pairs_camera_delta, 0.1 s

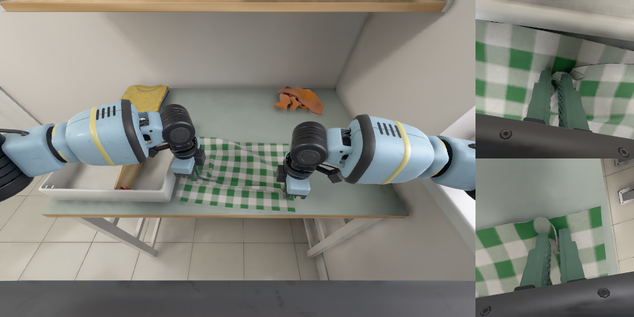R 145 100 531, 0 62 78, -10 78 -62, 11. L -136 53 567, 0 61 79, 11 -79 61, 10. Base. Head 0 52. Camera 1277, 0 -61 -79

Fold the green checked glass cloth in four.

R: position x=+0 y=+1 z=-1 grip=+6 | L: position x=+0 y=+3 z=-3 grip=+11
